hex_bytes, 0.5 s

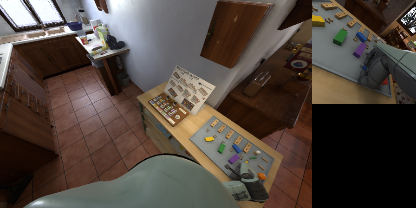R 503 789 99, 0 100 0, 84 0 55, 11, tips 22 35 129, 24 78 130, 8 52 90, -13 48 80. Base. Camera 1614, 0 76 65, 100 0 0

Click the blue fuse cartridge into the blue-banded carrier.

800800800800800800F947FD8488068077A9808800800800800800800800800800
